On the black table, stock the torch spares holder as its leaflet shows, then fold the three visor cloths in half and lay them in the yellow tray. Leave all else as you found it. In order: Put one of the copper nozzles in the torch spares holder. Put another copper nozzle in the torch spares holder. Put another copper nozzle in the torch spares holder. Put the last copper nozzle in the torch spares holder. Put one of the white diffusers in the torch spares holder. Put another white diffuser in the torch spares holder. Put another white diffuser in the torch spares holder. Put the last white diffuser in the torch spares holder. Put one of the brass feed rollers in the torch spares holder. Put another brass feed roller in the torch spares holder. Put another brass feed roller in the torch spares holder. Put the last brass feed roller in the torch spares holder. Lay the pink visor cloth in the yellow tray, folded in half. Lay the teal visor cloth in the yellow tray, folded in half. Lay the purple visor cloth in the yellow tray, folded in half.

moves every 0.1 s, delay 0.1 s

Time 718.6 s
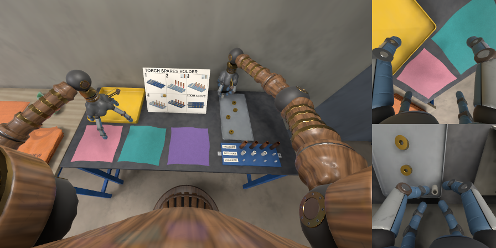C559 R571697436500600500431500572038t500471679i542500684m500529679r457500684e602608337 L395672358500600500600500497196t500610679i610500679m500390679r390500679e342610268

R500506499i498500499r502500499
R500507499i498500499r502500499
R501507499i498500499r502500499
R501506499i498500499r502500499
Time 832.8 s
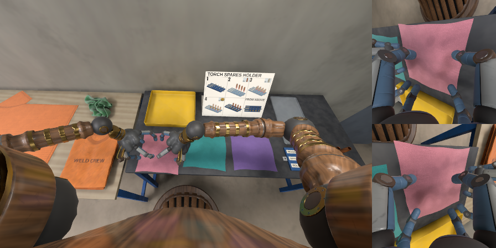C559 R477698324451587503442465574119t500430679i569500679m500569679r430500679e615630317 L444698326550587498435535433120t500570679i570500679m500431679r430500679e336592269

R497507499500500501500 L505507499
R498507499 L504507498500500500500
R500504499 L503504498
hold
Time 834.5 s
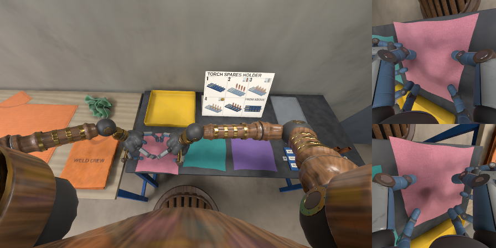C559 R475704324450587502442465574118t500431679i569500679m500569679r430501679e614632316 L446704326549587497435535433119t500569678i570500679m500431679r430499679e337597270

Rr500499500 Lt500502501
Rt500498500 Lr500502500
Rt500502500i497500500m500497500r503499500e499498502 Lt500498500i497500500m500503500r503501500
R501503499500500499500t500505500i495500500m500495500r505499500 L501503500501500501500t500495500i495500500m500505500r505501500
R501503499500500497500 L501504500501500503500
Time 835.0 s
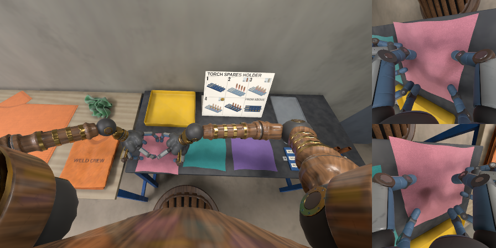C559 R475704324451587502442465574117t500432679i568500679m500568679r431501679e614632317 L446704326549587497435534432117t500568679i568500679m500432679r431499679e337597271

R500504500500500495500t500505500i495500500m500495500r505499500 L501504500501501504500t500495500i495500500m500505500r505501500
R500504500500500494500t500505500i495500500m500495500r505499500 L502504500501501505500t500495500i495500500m500505500r505501500
R500504500500500493500i495500500m500495500r505499500 L502505499501500506500t500495500i495500500m500505500r505501500
R500504500500500493500t500504500i495500500m500495500r505499500 L502505499501500507500t500496500i495500500m500505500r505502500
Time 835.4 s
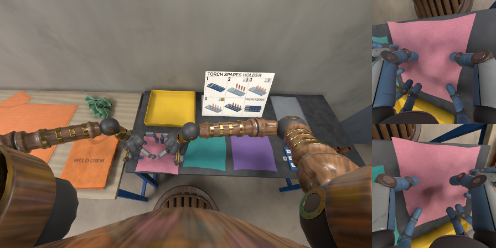C559 R476705324459591502440471574105t500438678i562500679m500562679r437501679e609631320 L445705326542591497432529433105t500562678i563500679m500438679r437498678e338597274

R500505499500500493500t500504500i495500500m500495500r505499500 L502505499501500508500t500496500i495500500m500505500r505502500
R501505499500500492500t500504500i495500500m500495500r505499500 L502505500501500508500t500496501i495500500m500505500r504502501
R501504500500500492500t500504501i494500500m500495500 L501504499501501507500t500496501i495500500m500505500r504502501
R500504500500500493500t500504501i494500500m500495500r504498501 L501504499501501507500t500496501i495500500m500505500r504502501
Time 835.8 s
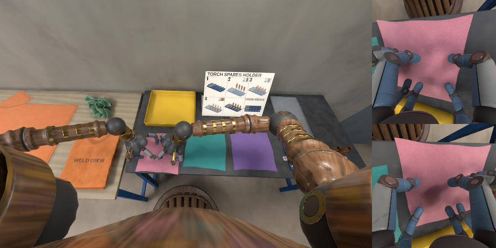C559 R476707324470595501437479575094t500443678i557500679m500557679r443502678e602630325 L445707326530595498429521433095t500558679i557500679m500443679r442498679e340598280

R501504500500500493500t500504501i494500500m500495500r504498501 L501505499501500507500t500495500i495500500m500505500r505502500
R501504500501500494500t500505500i494500500m500495500r505498500 L500505500501500506500t500494500i495500500m500505500r505502500
R501504499501500495500t500506500i494500500m500495500r505498500 L500504500501500505500t500494500i495500500m500505500r505503500
R502503499500500496500t500506500i494500500m500495500r505498500 L500503500501500504500t500495500i495500500m500505500r505503500
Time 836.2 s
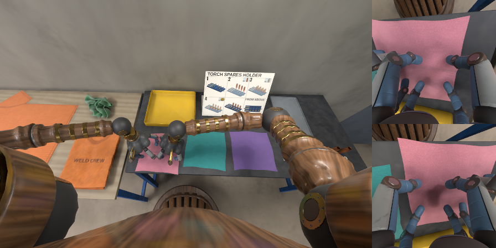C559 R476708324480598501435486575083t500448679i549500679m500551679r447501679e594628329 L445708326520598498427514433083t500552679i551500679m500449679r447497679e343600286

R503503500t500505500i494500500m500495500r505499500 L500503500501500502500t500495500i495500500m500505500r505502500
Rt500506500i494500500m500495500r505499500 L499503500t500495500i495500500m500505500r505501500
R503502499501500500500t500505500i494500500m500495500r505499500 L499502499t500495500i495500500m500505500r505501500e500497501
R503502500t500505500i494500500m500495500r505499500 L499502500t500495500i495500500m500505500r505501500e499496501
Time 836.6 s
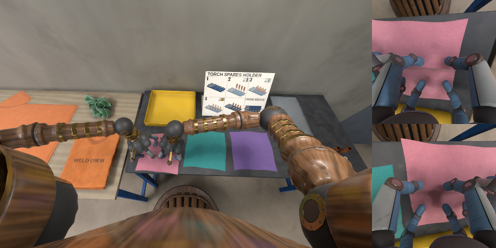C559 R477708324483599500435488575072t500453679i542500679m500545679r453501679e592628330 L444708326517599498427512433073t500547679i545500679m500455679r452499679e344600288

R503502501t500506500i494500500m500495500r505499500 L499502501t500494500i495500500m500505500r505501500e500500499
R503502501i494500500m500495500r505500500 L498502501i495500500m500505500r505501500
R503502501t500506500i494500500m500495500r505500500 Lt500494500i495500500m500505500r505501500
R503502501t500506500i494500500m500495500r505500500 L499502501t500494500i495500500m500505500r505500500
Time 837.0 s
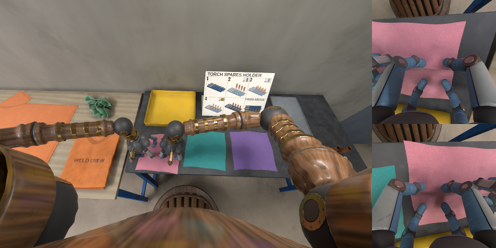C559 R478709324483599500435489575059t500459679i535500679m500538679r459500679e593628330 L443709326517599498427511433061t500542679i539500679m500461679r459500679e344599288

R503502500t500506500i494500500m500495500r505500500 L499502501i495500500m500505500r505500500
R503502500t500506500i494500500m500495500r505500500 L499503501t500494500i495500500m500505500r505500500
R503502501t500506500i494500500m500495500r505500500 L499503501t500494500i495500500m500505500r505500500
R503502501t500506500i494500500m500495500r505500500 L498502501t500494500i495500500m500505500r505500500
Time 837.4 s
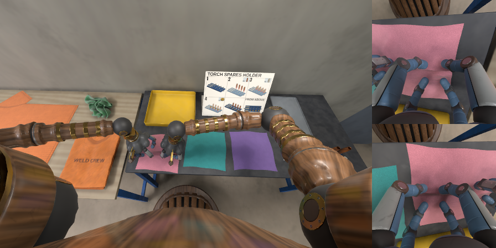C559 R479709324483599500435489575049t500465679i529500679m500533679r464500679e594628330 L442709326517599498427511433051t500537679i534500679m500467679r464500679e344599288

R503502501t500506500i494500500m500494500r505500500 L498503502t500494500i495500500m500505500r505500500
R503502501t500506500i494500500m500494500r505500500 Lt500494500i494500500m500505500r505500500
R503502500t500506500i493500499m500494500r505500500 L499502502t500494500i494500500m500505500r505500500
R503502501t500506500i493500499m500494500r505500500 L499503502t500494500i494500500m500506500r505500500
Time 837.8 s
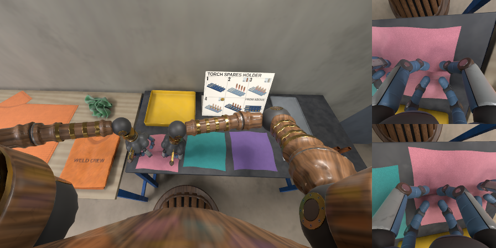C559 R480709324483599500435489575035t500472679i522500680m500527679r470500679e595628330 L441709326517599498427511433039t500531679i528500679m500472679r469500679e343598287

R503502501t500506500i494500500m500494500r505500500 L499503501t500494500i494500500m500506500r505500500
R503502500t500506500i495500500m500494500r505500500 L498503501t500494500i494500500m500506500r505501500
R503502500t500505500i494500500m500494500r505500500 Lt500494500i494500500m500506500r506501500
Rt500505500i494500499m500494499r505499500 L499503502t500494500i494500500m500506500r506501500
